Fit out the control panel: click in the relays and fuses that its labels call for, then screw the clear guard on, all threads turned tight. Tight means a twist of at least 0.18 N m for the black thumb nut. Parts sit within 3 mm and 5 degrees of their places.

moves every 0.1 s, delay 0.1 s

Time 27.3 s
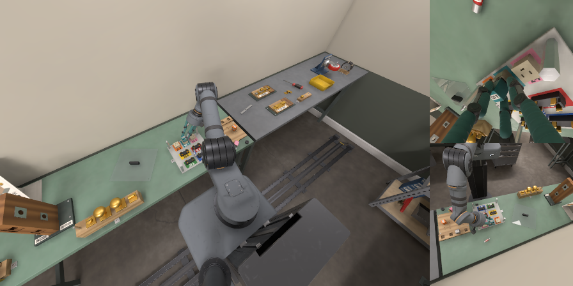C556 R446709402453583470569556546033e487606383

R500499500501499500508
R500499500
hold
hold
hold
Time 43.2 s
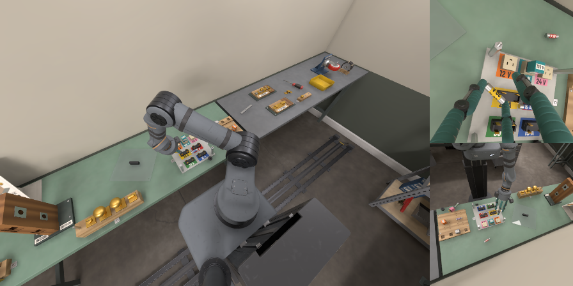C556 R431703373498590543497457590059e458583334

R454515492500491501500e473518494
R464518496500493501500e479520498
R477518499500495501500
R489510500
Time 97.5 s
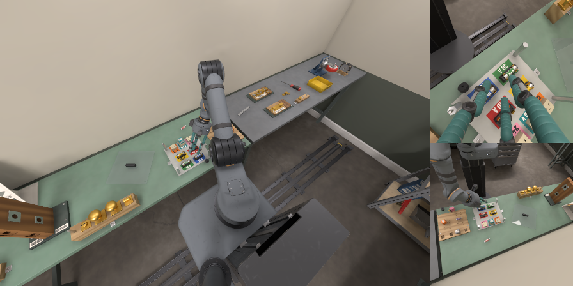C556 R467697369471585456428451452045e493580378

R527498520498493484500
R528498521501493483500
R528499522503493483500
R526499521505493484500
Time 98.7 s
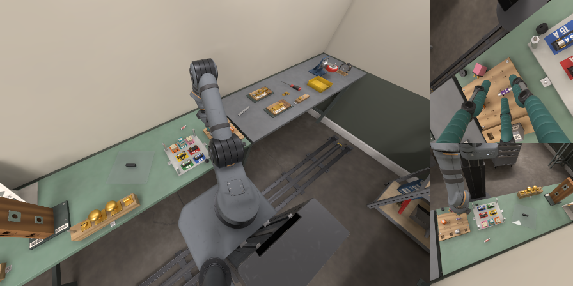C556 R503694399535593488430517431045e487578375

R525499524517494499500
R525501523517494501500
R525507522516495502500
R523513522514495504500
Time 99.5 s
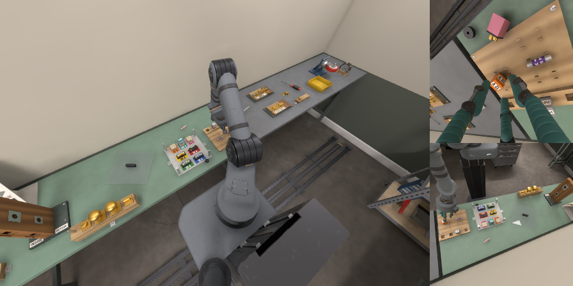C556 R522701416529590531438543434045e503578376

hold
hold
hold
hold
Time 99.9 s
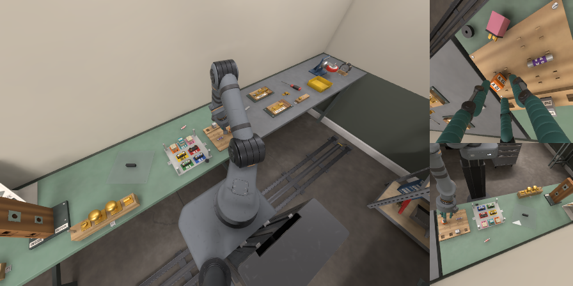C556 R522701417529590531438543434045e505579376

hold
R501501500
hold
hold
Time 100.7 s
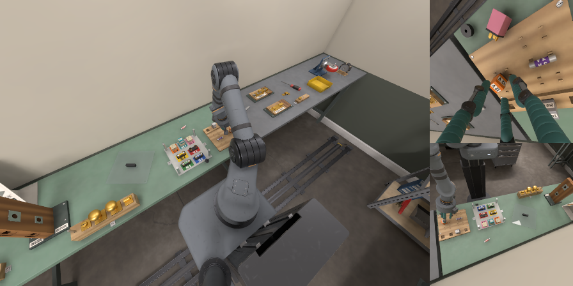C556 R523704418529590531438543434045e506580377

R505517506
R504513504
R502509503
R501505502
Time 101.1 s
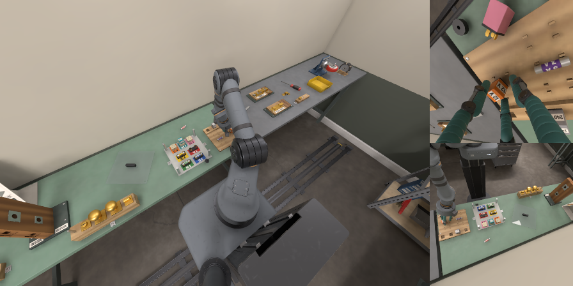C556 R525711420529590531439543433045e508588380

R501502501500500501460
R500500501500500501460
R501499500500500500460
R500500500500500500463
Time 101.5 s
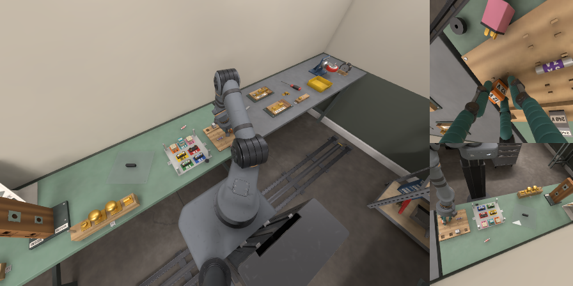C556 R525712421528591531439542433034e508589380

hold
hold
hold
hold
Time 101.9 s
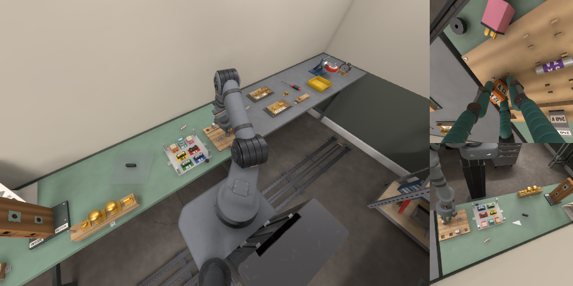C556 R525712421528591531439542433033e508589380

hold
hold
R499500500
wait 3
R500498500
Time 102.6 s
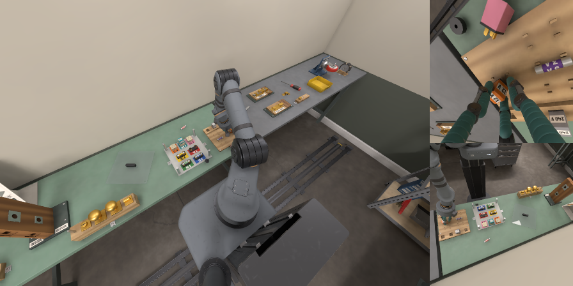C556 R525712421528591531439542433033e508589380

R500495500
R500492500
R500491499
R500494499
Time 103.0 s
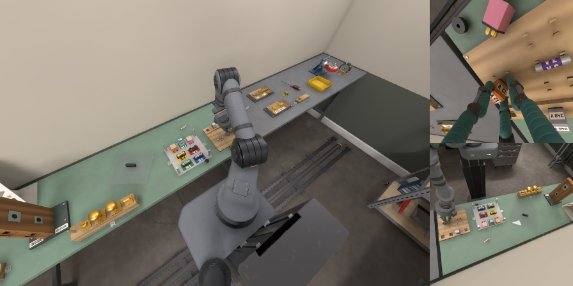C556 R525710421528591531438542433033e508587380

R500498500
hold
hold
hold
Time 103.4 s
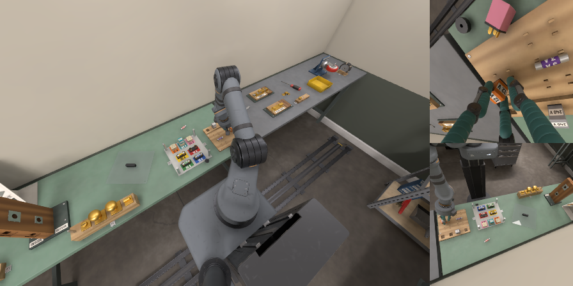C556 R525709420528591531439542433033e508586379

hold
hold
R491492497500496500500
R481485493500493500500
R469483488501488499500
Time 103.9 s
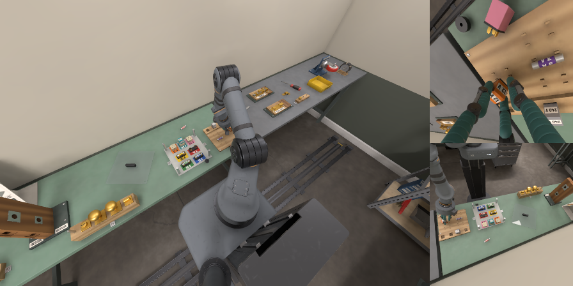C556 R522706419527591533441542431033e508584378

R458487485500484499500
R454490483500483500500
R454493483500482500500
R454494483500482500500
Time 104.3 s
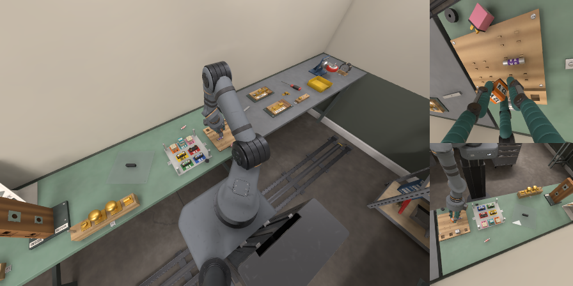C556 R504701413519590539459543420033e499578371

R453495483499481500500
R453495482499481500500e476493485
R452495483500481500500
R452496483500481500500
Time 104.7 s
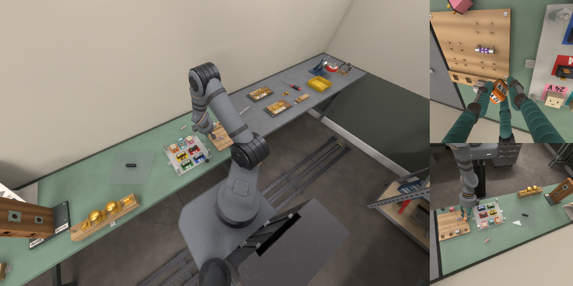C556 R483699405508590543484543411033e488576363

R453496482499481500500
R453495482499481501500
R452496483500481501500
R453497483500481500500
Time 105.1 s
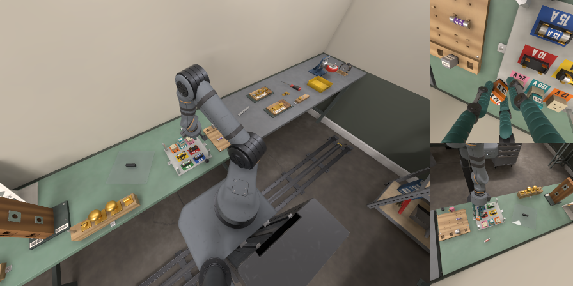C556 R462697397495590543511543410033e479574355

R452497482500481500500
R452498482500481500500
R453501483500482500500
R456508484499483501500
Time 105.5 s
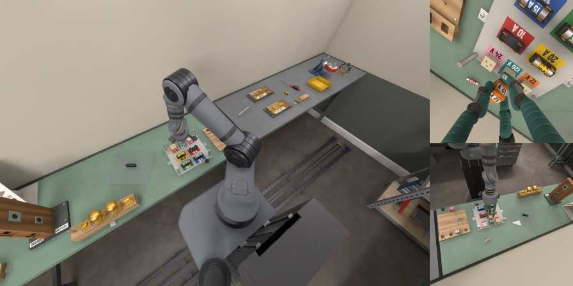C556 R441696390484590540536543417033e470574349

R462514486499485501500
R477520491500490501500
R491523497e492521502
R499515500500499501500e497514503
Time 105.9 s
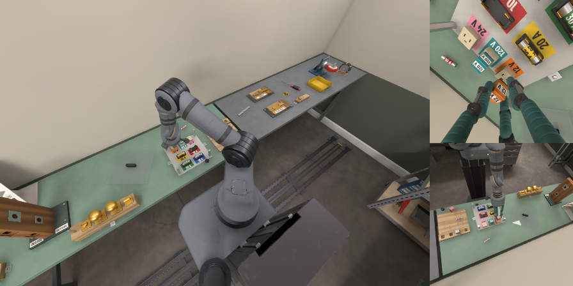C556 R427703384477590536551543425033e463580347

R501505501
hold
hold
hold
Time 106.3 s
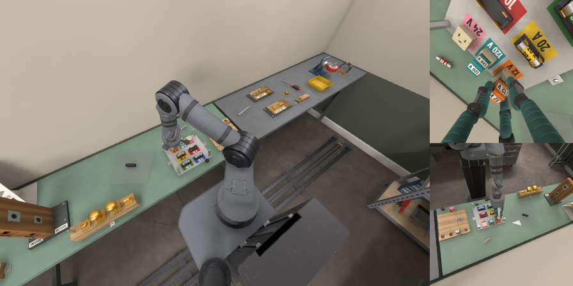C556 R427705385476590536551543425033e462583348

hold
hold
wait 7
R500500501
R499500502500501500500
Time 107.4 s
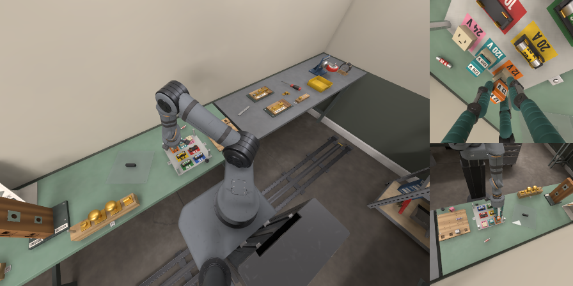C556 R427705385476590536551543425033e462583348

R499501502
R499502501
R499503500
R500504499
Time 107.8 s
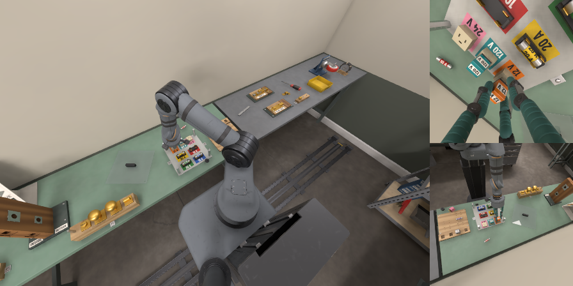C556 R427706385476590536550543425033e462584348

R500506499
R500506500
R501506500
R501507500
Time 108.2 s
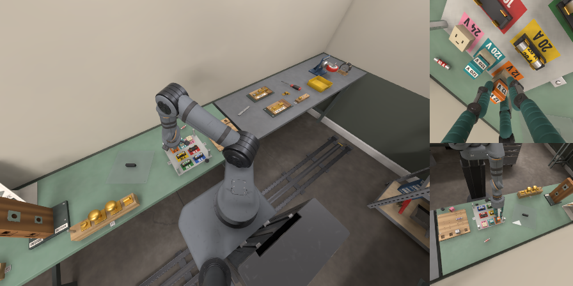C556 R426708385476590536550543425033e461586349

R501509500
R501510501
R501512501
R501514501
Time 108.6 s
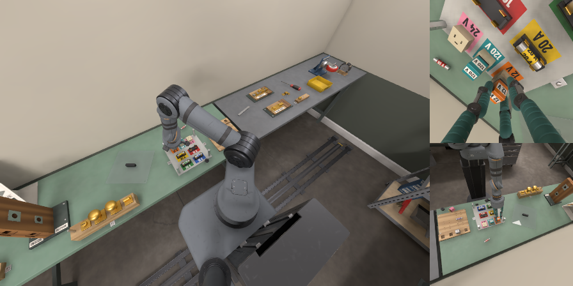C556 R426708386475590537549545425033e461587349

R500516501
R500518501
R500518501
hold
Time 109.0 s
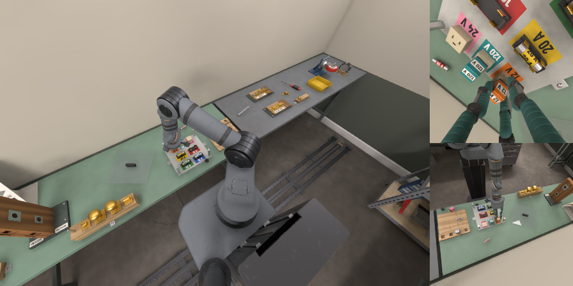C556 R426710386475589538549545425033e460589349

hold
R501509500
R501504500
R501501500
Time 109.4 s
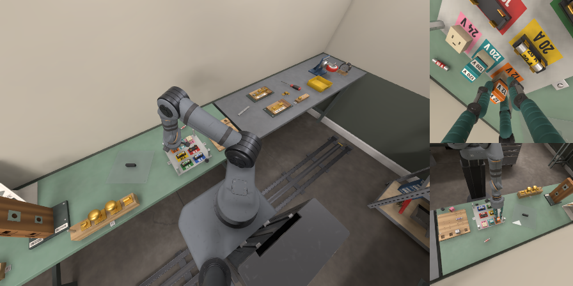C556 R426710386475589538549545425033e461589348

R500499500
R500498500
hold
hold
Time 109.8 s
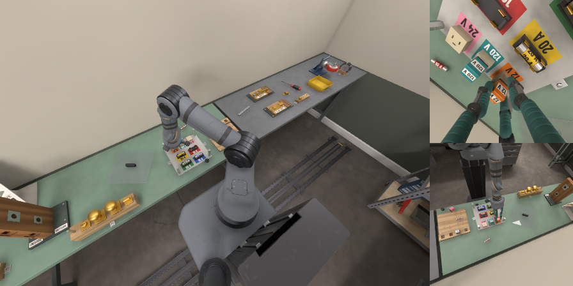C556 R427709385476590536550543425032e462587348

R500500500500500500500
hold
hold
hold
R500500500500500500510
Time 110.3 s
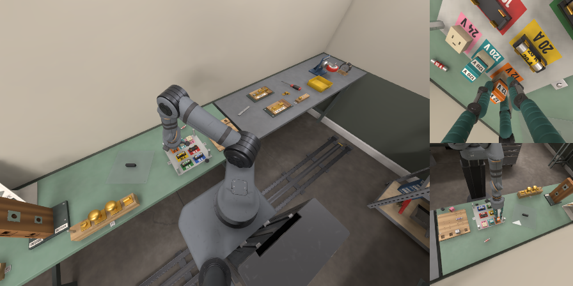C556 R427710385476590536550543425032e461588349

R500500500500500500508
hold
hold
hold
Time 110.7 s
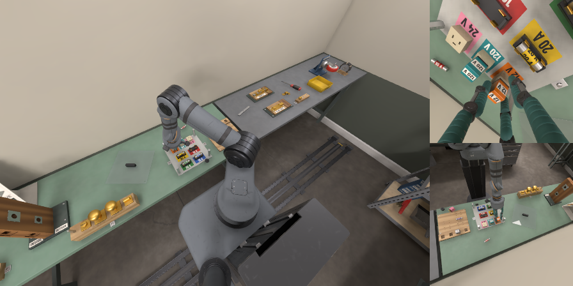C556 R426709385476590536550543425041e461587349

hold
R502487497500500499500
R503472495
R502461496
R501456498
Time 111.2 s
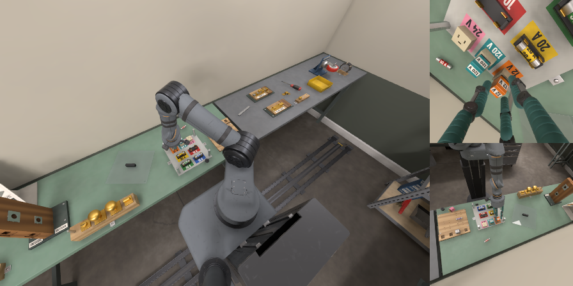C556 R427704384476590536550543425041e462582347

R500453499
R499453499
R499455499
R499459500
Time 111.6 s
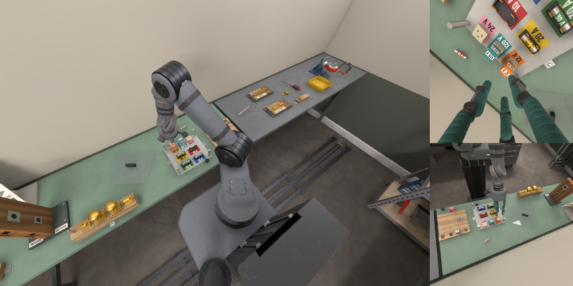C556 R427683384476590536550543425041e466563343

R499467500
R499477499
R499482499
R499487499
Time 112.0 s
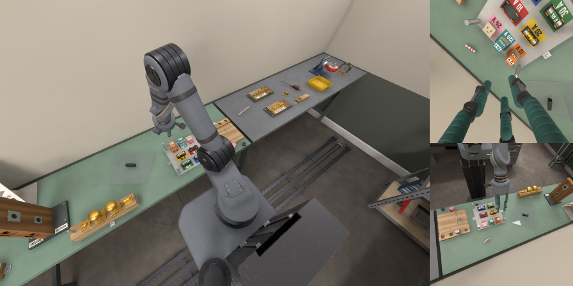C556 R427668384476590536550543425041e467551337

hold
hold
R500500501500500500500
R500500501
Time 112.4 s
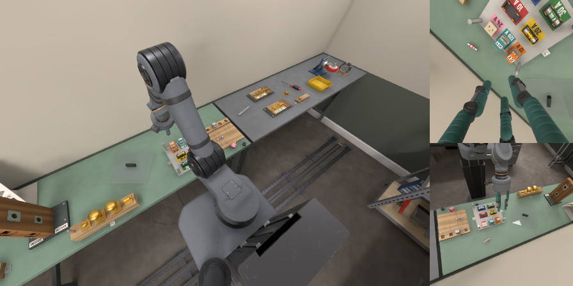C556 R427665383477590536550543425041e466549333

hold
R500502500
R500507500e502507501
R500514500e502514500
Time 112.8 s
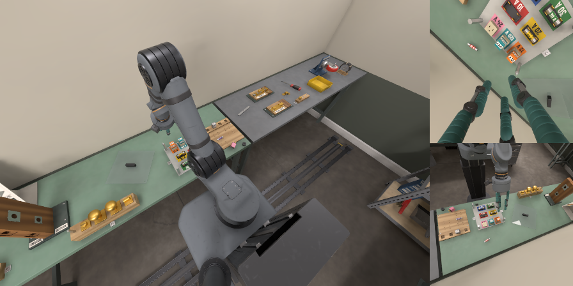C556 R427665383477590536550543425041e466549333

R500520500e501520501
R500525500e499523504
R501525500e499523503
R501523500e500522502
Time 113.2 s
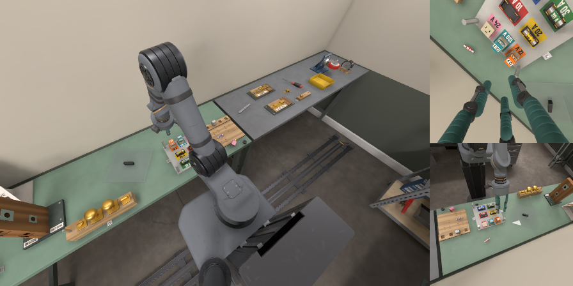C556 R427666384477590536550543425041e466550334

R500520500e500520500
R500519500e500520500
R500519500e500520500
R500519500e500520499
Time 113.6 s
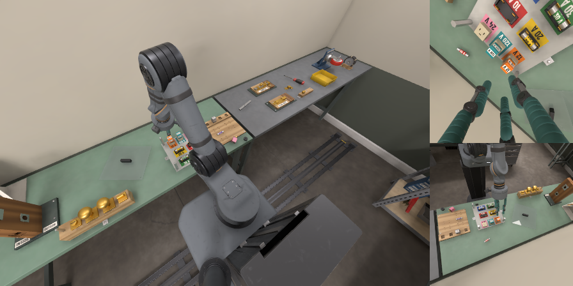C556 R427666384476590536550543425041e466550334

R500521500e500521500
R500521500e500521500
R500520500e500520499
R500516499e501518496
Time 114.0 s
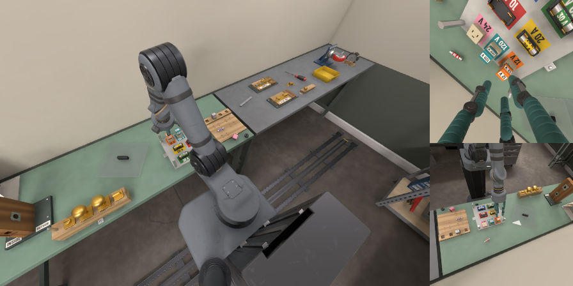C556 R427666384476590536550543425041e466550334

R500510499e502514495
R500504500
hold
hold
